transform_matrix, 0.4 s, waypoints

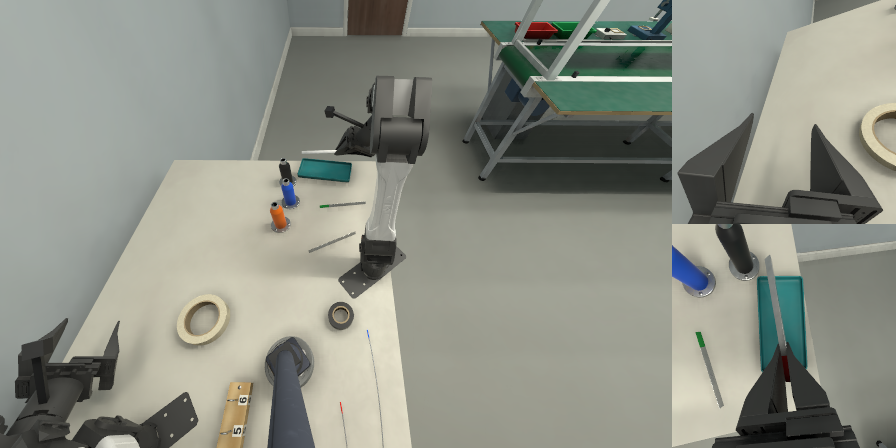R 408 -445 99, 42 28 -87, 77 -61 17, 7. L 270 262 129, 86 -29 -42, -48 -71 -51, 75. Camera -104 -44 634, 45 -35 -83, -61 -79 0
right matrix: 0.482 0.772 0.415 0.408 0.739 -0.612 0.282 -0.445 0.472 0.171 -0.865 0.099; gripper: 0.007
left matrix: 0.150 -0.482 0.863 0.270 -0.640 -0.713 -0.287 0.262 0.753 -0.510 -0.415 0.129; gripper: 0.075

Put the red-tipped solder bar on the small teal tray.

right matrix: 0.612 0.682 0.400 0.410 0.591 -0.731 0.341 -0.452 0.525 0.028 -0.851 0.074; gripper: 0.000
